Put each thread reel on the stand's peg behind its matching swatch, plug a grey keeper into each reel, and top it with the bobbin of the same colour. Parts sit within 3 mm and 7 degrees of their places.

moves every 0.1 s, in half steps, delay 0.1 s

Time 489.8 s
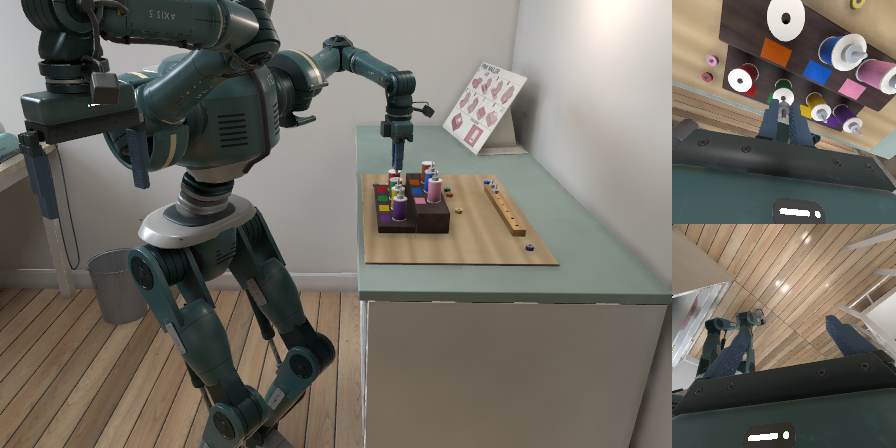C523 R428559406500600500441500419110e465517470 L540613601500600500513500401016e502547666

L500500500
hold
L500508500
L501516501
L500520503
L500522500
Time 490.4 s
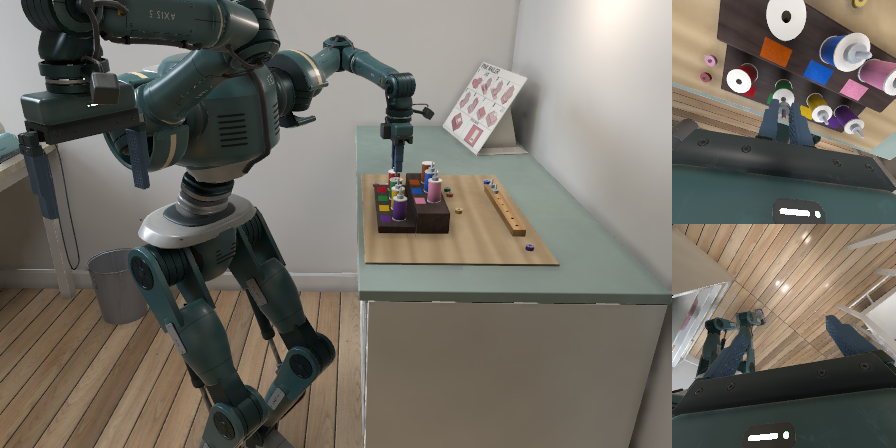C523 R428559406500600500441500419110e465517470 L540614601500600500513500401016e502547665

L500522500
L500520500
L500514500
L500510500
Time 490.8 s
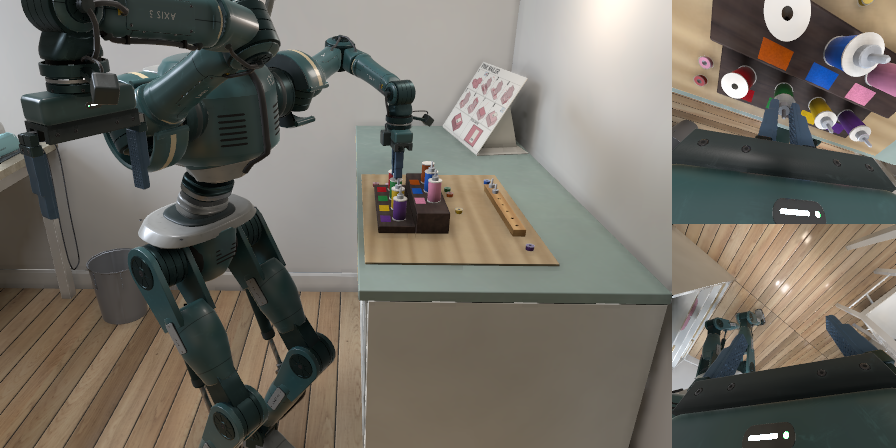C523 R428559406500600500441500419110e465517470 L540619602500600500513500401016e503547665

hold
hold
L500502500500500500513
hold
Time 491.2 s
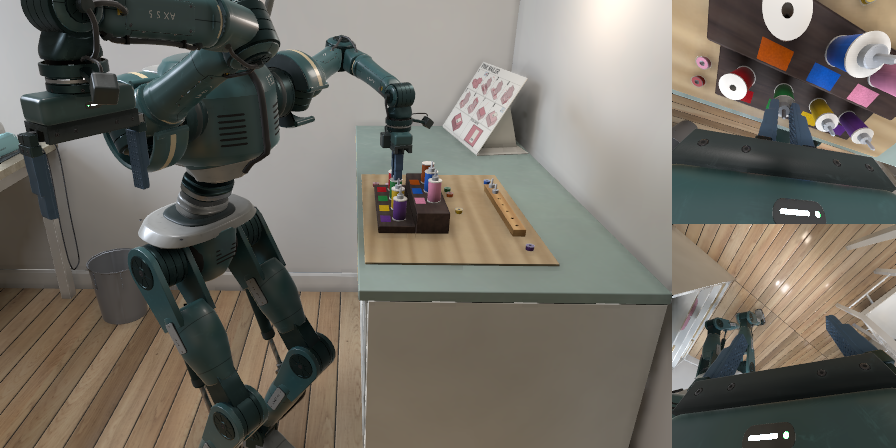C523 R428559406500600500441500419110e465517470 L540620601500600500513500401016e503547665

hold
hold
L500496500
L500478500
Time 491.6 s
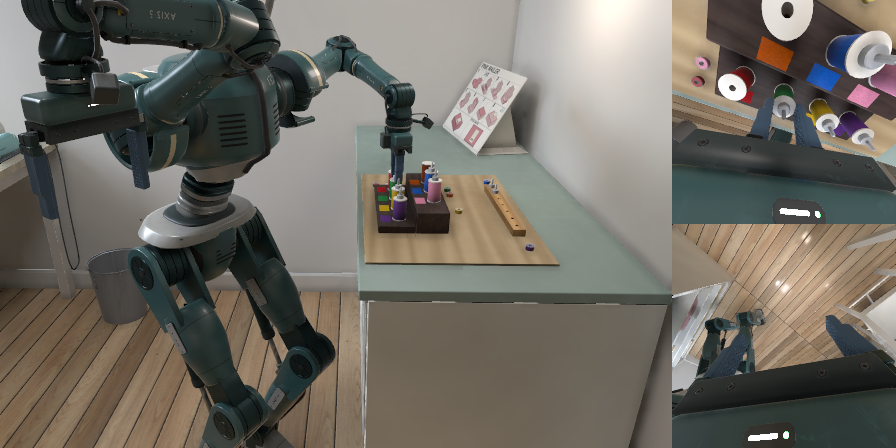C523 R428559406500600500441500419110e465517470 L540620601500600500513500401029e503547665

L504456502
L532446506
L563446510
L589464514
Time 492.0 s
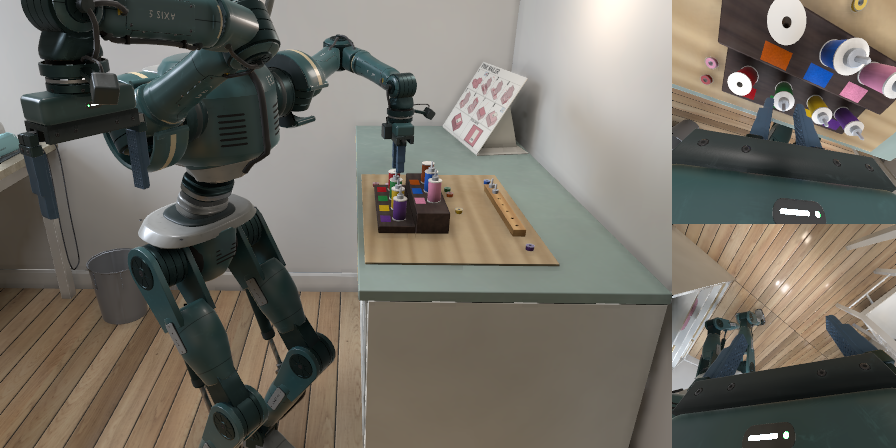C523 R428559406500600500441500419110e465517470 L544611602500600500513500401029e504548665

L601484516
L607500516
L608508515
L607514516
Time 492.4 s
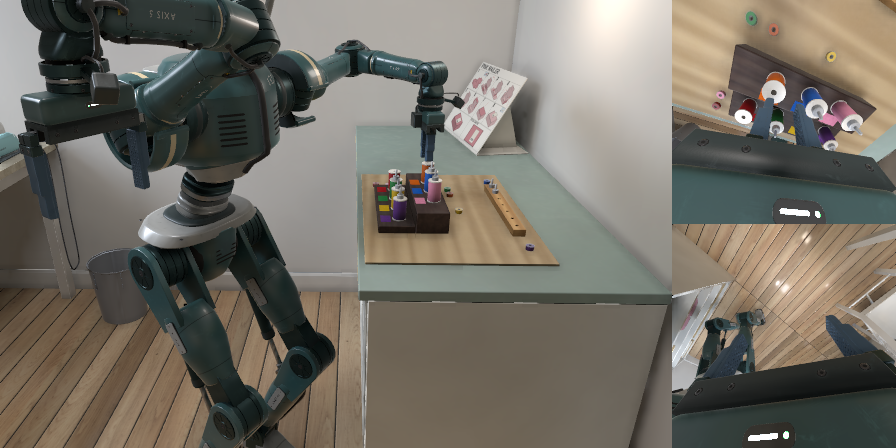C523 R428559406500600500441500419110e465517470 L563608605500600500513500401029e512551661

L607520516
L605526518
L605532518
L600538515
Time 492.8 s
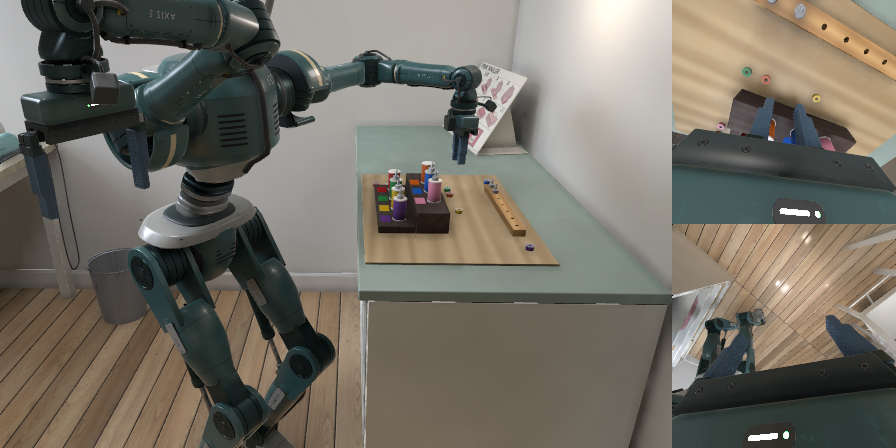C523 R428559406500600500441500419110e465517470 L585612608499600499513500401029e524558653

L591542514e552526447
L579542512e545520448
L563536510e535518455
L545534508
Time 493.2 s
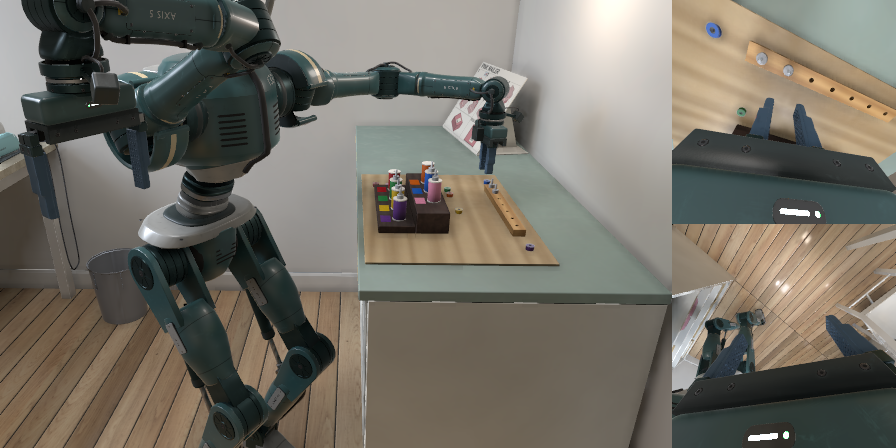C523 R428559406500600500441500419110e465517470 L605621611499600499513500401029e537565640

L531526507
L517514504
hold
hold
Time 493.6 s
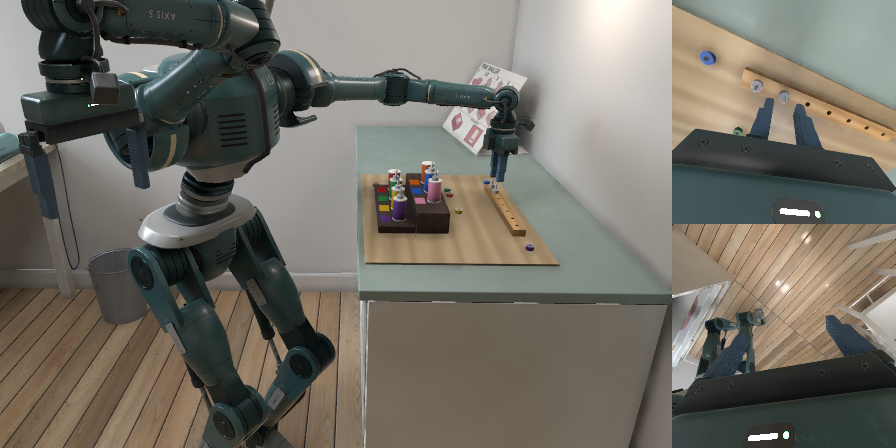C523 R428559406500600500441500419110e465517470 L611625612499600500513500401029e540567636

L500500500
L500504500
L500516500
L500530500
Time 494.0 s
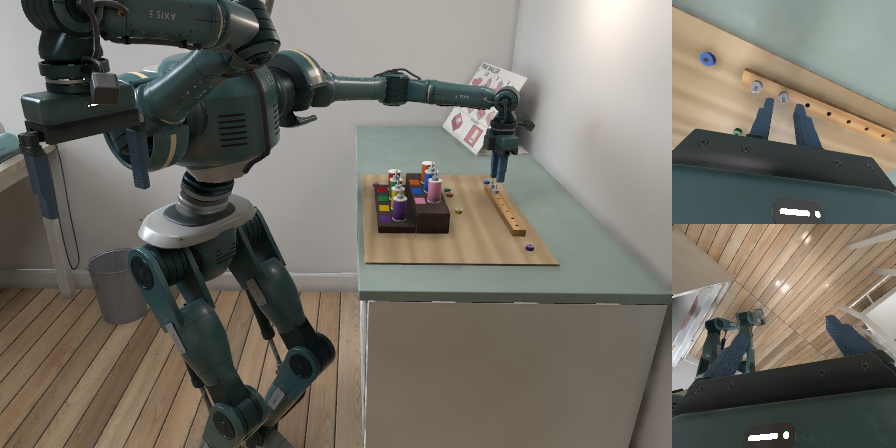C523 R428559406500600500441500419110e465517470 L611626612500600500513500401029e539567636

L501538501
L500536500
L500526500
L500516500500500500483
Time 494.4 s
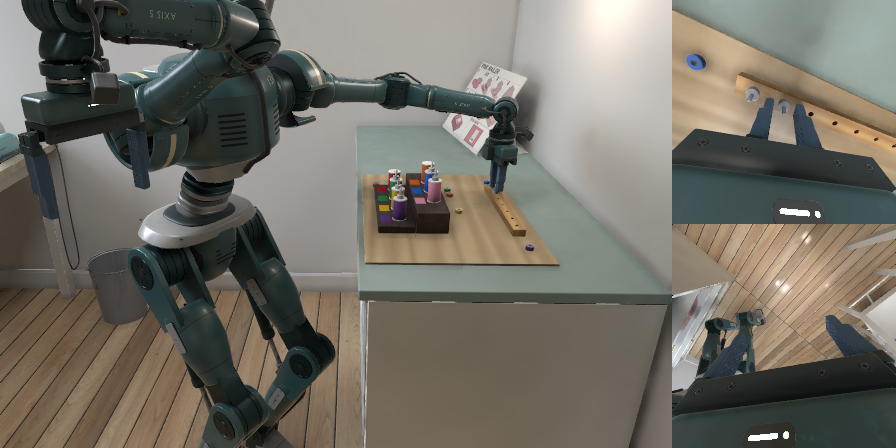C523 R428559406500600500441500419110e465517470 L611633612500600500513500401029e540569635

L500508500
hold
hold
hold
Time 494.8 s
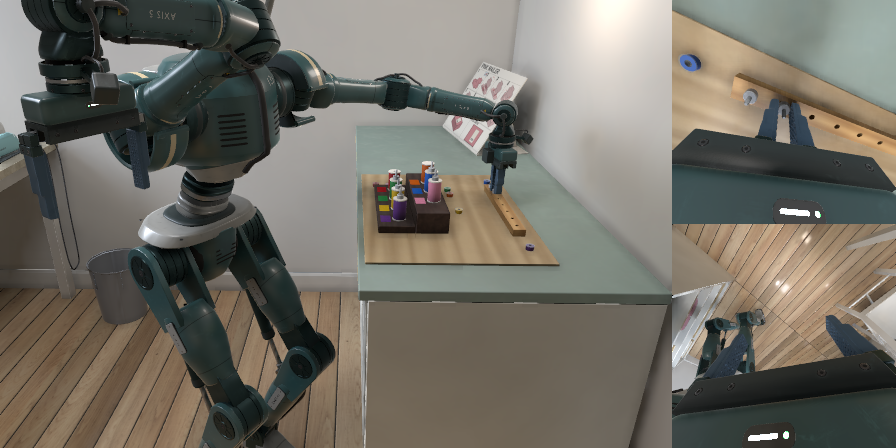C523 R428559406500600500441500419110e465517470 L611634612500600500513500401016e540569635

hold
L500478500500500500495
L494454500
L468436497
L437432496
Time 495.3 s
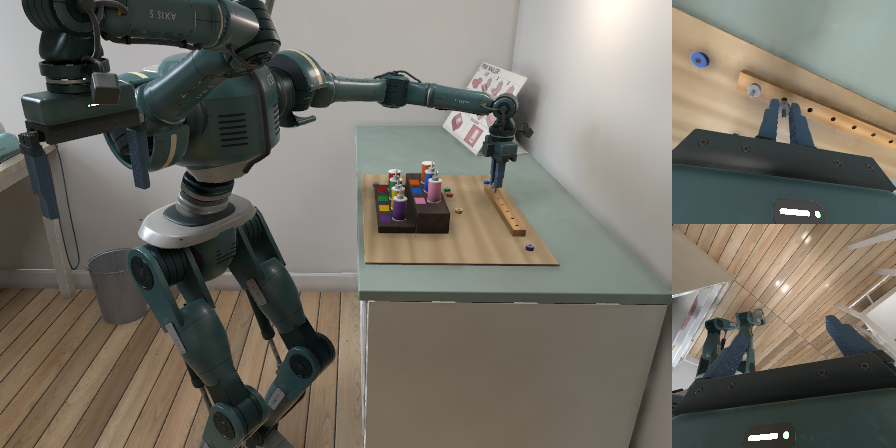C523 R429559406500600500441500419110e465517470 L608626612500600500513500401016e538566639

L417434495
L405440494
L403446494
L401448492
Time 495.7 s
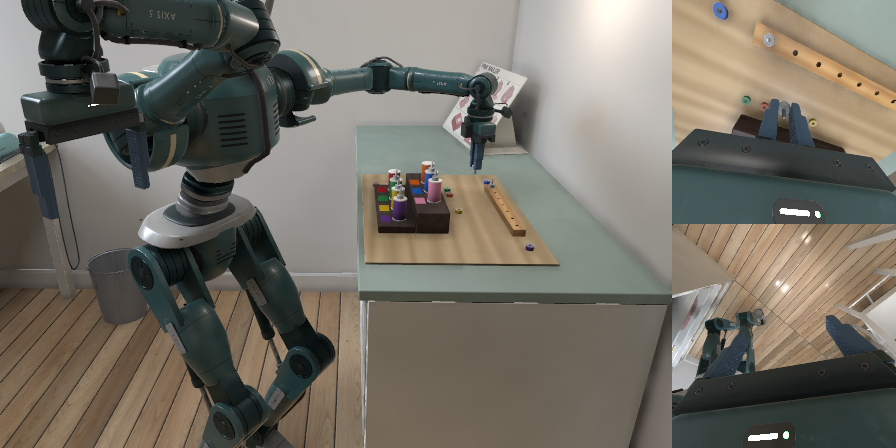C523 R428559406500600500441500419110e465517470 L592615611501600500513500401016e529561649

L403452491
L407458493
L418468493
L430478494
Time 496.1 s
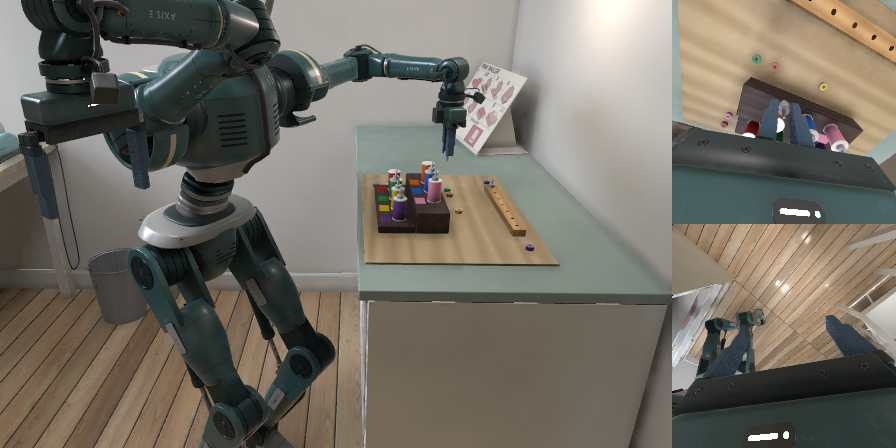C523 R428559406500600500441500419110e465517470 L572605610501600500513500401016e517554659

L448494496
L460504498
L477506499
hold
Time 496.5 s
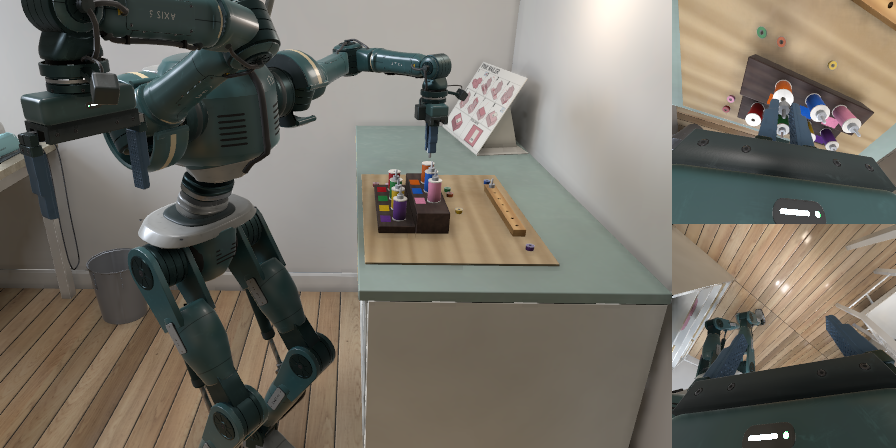C523 R428559406500600500441500419110e465517470 L562604609500600500513500401016e509550663

hold
hold
L501508501
L503518503
L503522503
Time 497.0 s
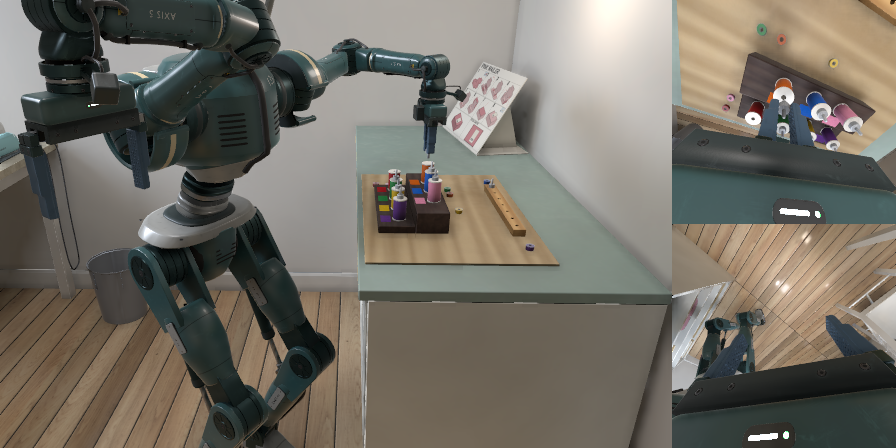C523 R428559406500600500441500419110e465517470 L562605609500600500513500401016e509550663

L501522501
L500520500
L500518500
L500516500
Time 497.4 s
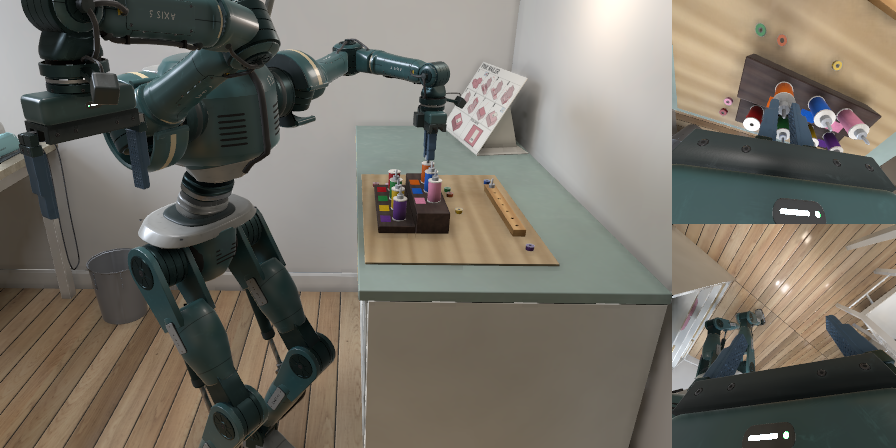C523 R428559406500600500441500419110e465517470 L562609609500600500513500401016e509550663

L500510500
hold
L500502500
hold
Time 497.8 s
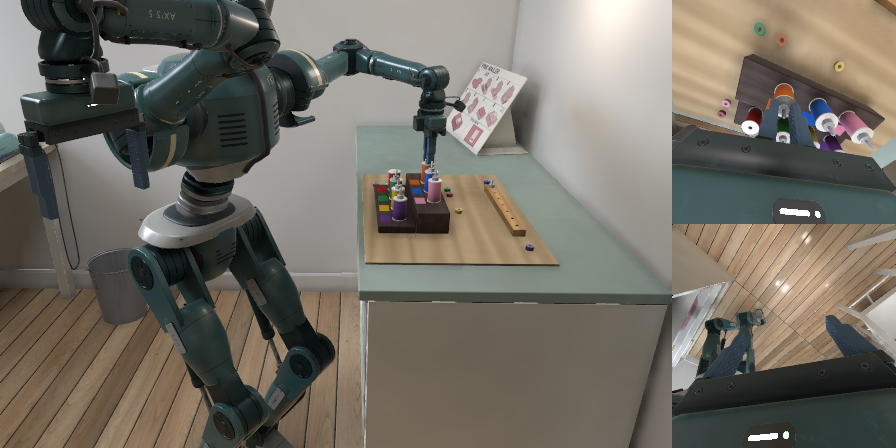C523 R428559406500600500441500419110e465517470 L562611609500600500513500401016e509549663

hold
L500502500500500500513
hold
hold
hold
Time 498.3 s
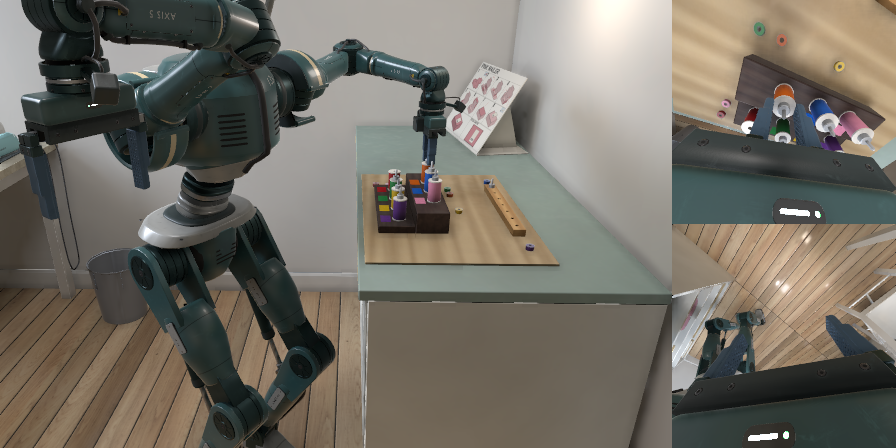C523 R428559406500600500441500419110e465517470 L562611609500600500513500401029e509550663

L500488500
L500466500
L521456505500498500500
L554468515500494500500
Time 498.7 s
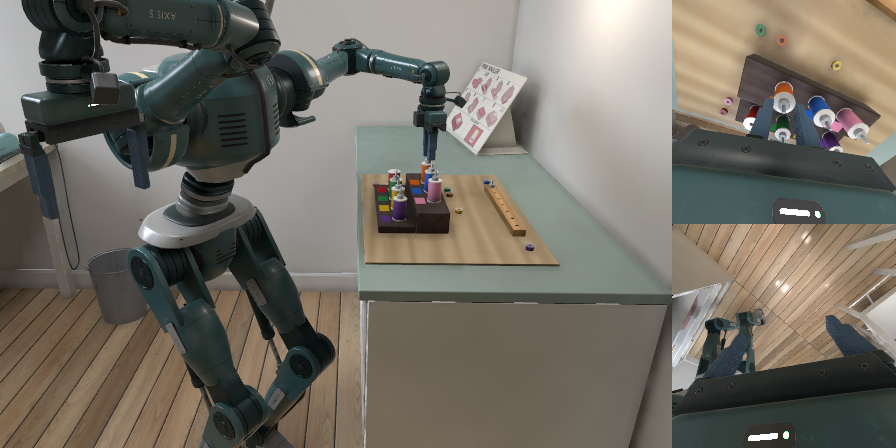C523 R428559406500600500441500419110e465517470 L564606610500600500514500401029e509550663

L581496524500492500500
L596524529500490500500
L599542529500490500500
L599550529500490500500
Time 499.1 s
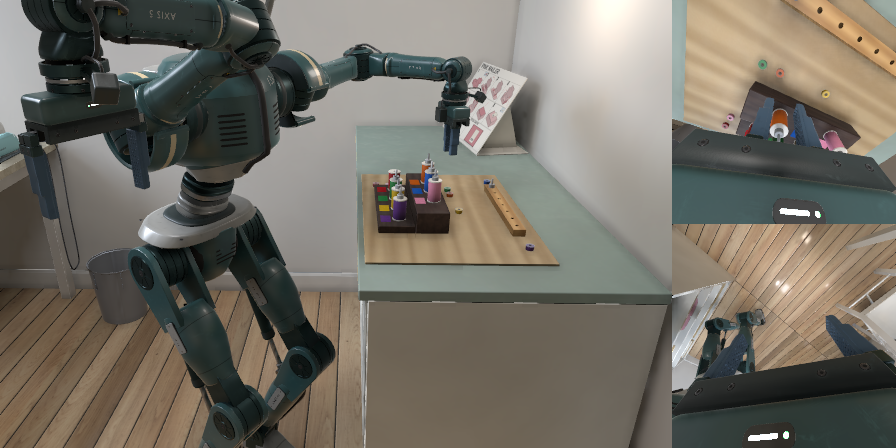C523 R428559406500600500441500419110e465517470 L582609615500600500521500402029e520555657

L596552529501490499500
L594552526501492499500
L584548524501492499500
L573542520500492497500
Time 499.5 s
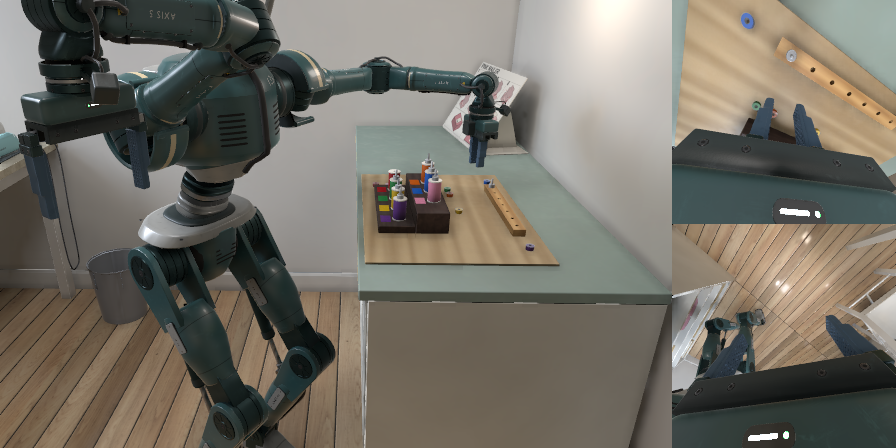C523 R428559406500600500441500419110e465517470 L600618620499600500526500403029e529561650

L556532517500494497500e536516459
L543524512
L528516507501498499500
L511508503
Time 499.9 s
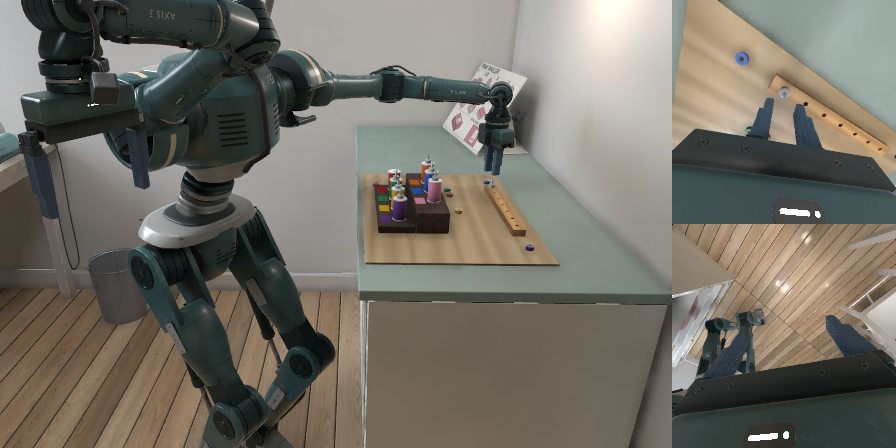C523 R428559406500600500441500419110e465517470 L611625623499600500530500405029e538566639

hold
hold
hold
L501516501
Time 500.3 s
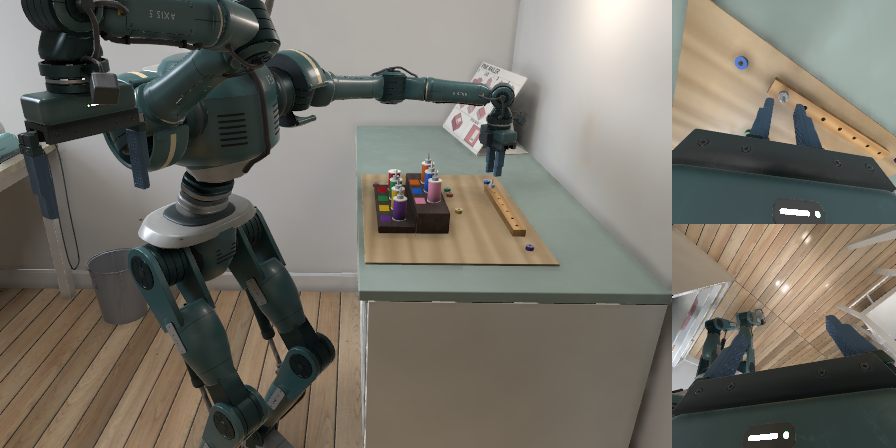C523 R428559406500600500441500419110e465517470 L611625623500600500530500405029e538566639

L501532501
L500538500
L500536500
L500526500
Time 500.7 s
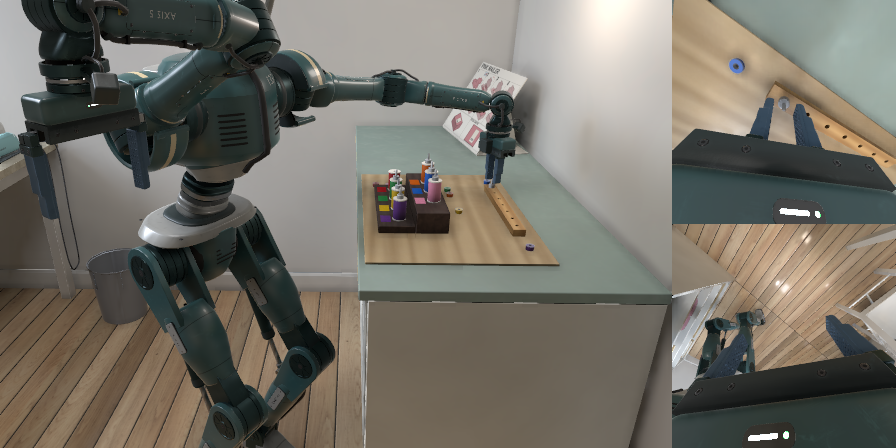C523 R428559406500600500441500419110e465517470 L611632624500600500530500405029e538568638

L500516500500500500483
L500508500
hold
hold
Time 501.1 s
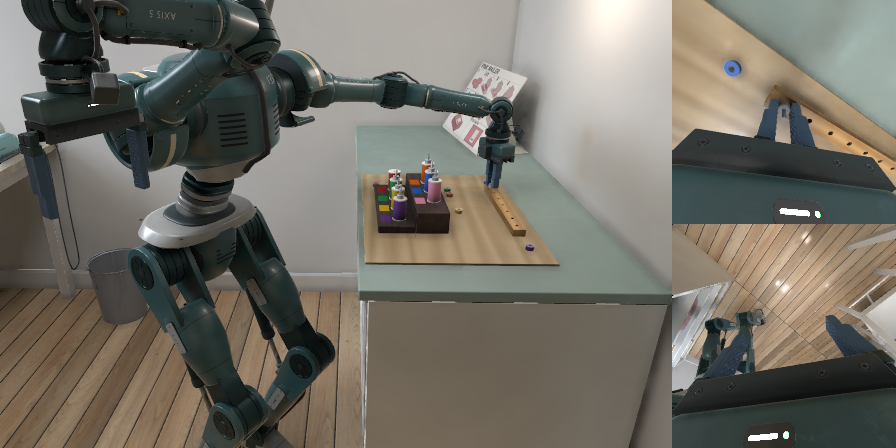C523 R428559406500600500441500419110e465517470 L611634624500600500530500405016e538569638

hold
hold
L500500500500500500495
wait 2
L500480500
L494456500
L468440497
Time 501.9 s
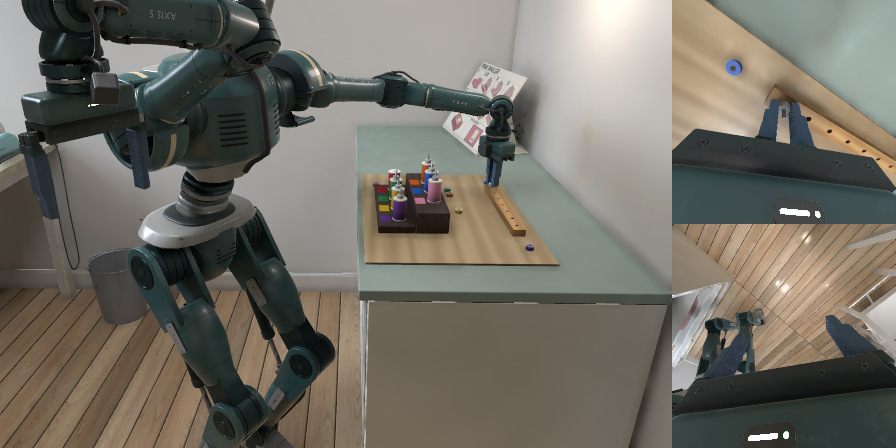C523 R429559406500600500441500419110e465517470 L611630624500600500530500405016e538567639

L435440497
L414446494
L404452493
L401460492
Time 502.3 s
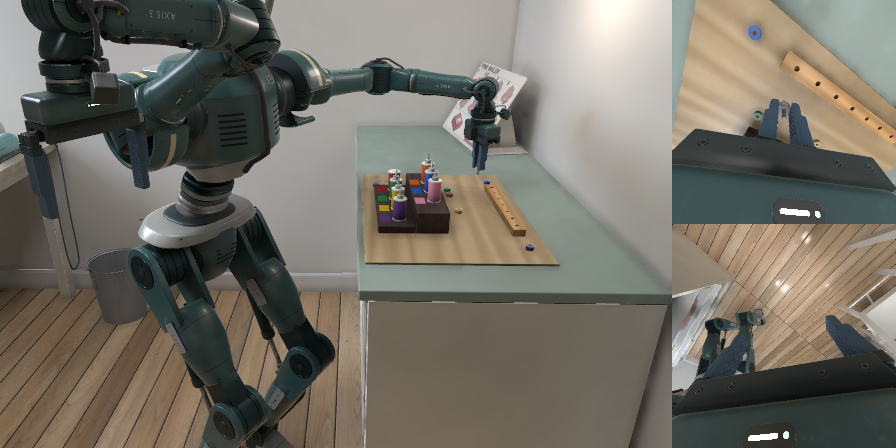C523 R428559406500600500441500419110e466517470 L597619623500600500530500405016e529561649

L400462494
L398466492
L398468492
L397476491e423468535
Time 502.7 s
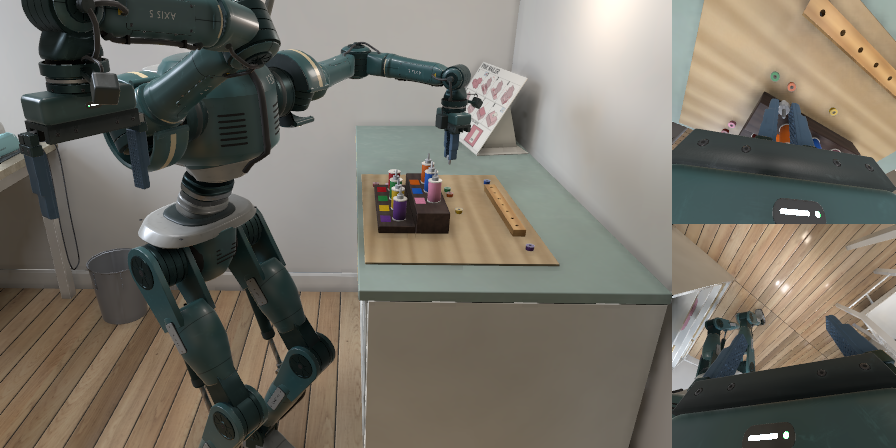C523 R428559406500600500441500419110e466517470 L574611621500600500530500405016e511549662

L396482492e424472529
L398494492e422472525
L404506493e430476518
L417516492
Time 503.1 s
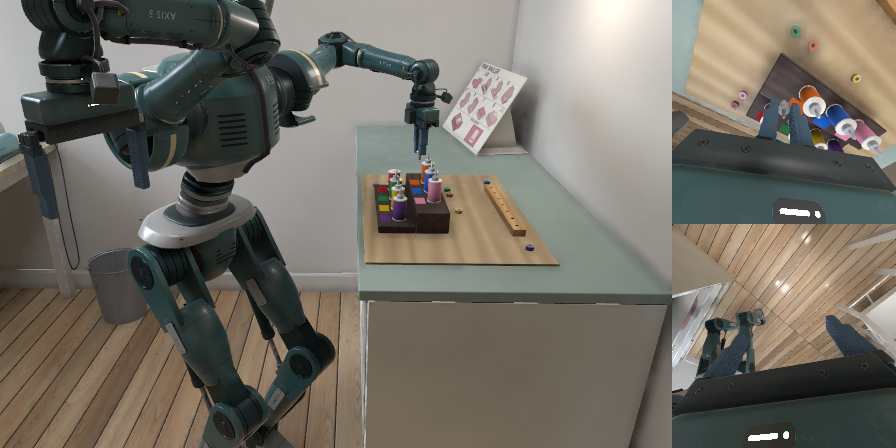C523 R428559406500600500441500419110e465517470 L555609620500600500530500405016e498545666

L432518494
L451518496
L465514497500500500500
L480508499
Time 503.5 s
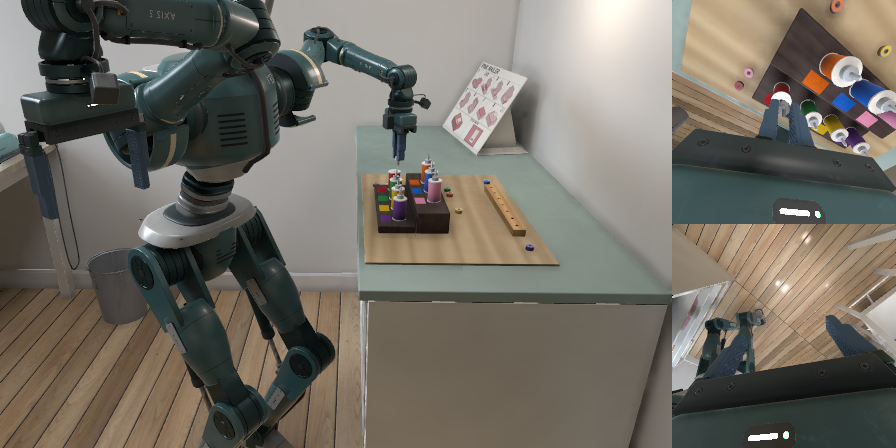C523 R428559406500600500441500419110e466517470 L541612619500600500530500405016e487541668

hold
hold
hold
L503508500
L503516500
